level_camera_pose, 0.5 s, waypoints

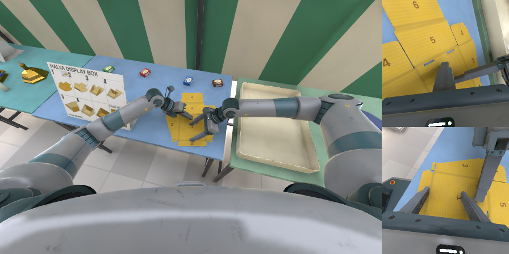R 7 627 340, -63 78 -1, -1 0 100, 90. L -2 628 438, 61 78 14, 78 -56 -30, 0. Base. Head -1 59. Camera 646, 0 86 51, 100 0 0
R502657335437578499499500600090 L500657359561578514578444470000 B500500500 E500500

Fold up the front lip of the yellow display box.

R501652329464593504507498600090 L500660359560579513578445471000
